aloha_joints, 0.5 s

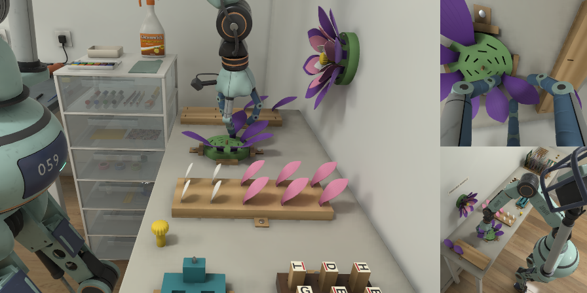R joints -23 36 110 20 23 -72, 429 236 58, 4 21 -98, 24 95 21, 52, tips 0 -33 146, 30 17 147, -29 16 146. Torso joints 290. Base. Camera 481 -534 365, -10 89 -44, 99 13 3
[-0.394, 0.620, 1.915, 0.347, 0.396, -1.248, 0.36, 0.000, -0.033, 0.146, 0.030, 0.017, 0.147, -0.029, 0.016, 0.146, 0.290, 0.000, 0.000, 0.000]

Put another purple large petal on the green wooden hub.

[-0.394, 0.624, 1.915, 0.351, 0.392, -1.252, 0.40, 0.000, -0.037, 0.146, 0.032, 0.019, 0.147, -0.031, 0.018, 0.146, 0.290, 0.000, 0.000, 0.000]
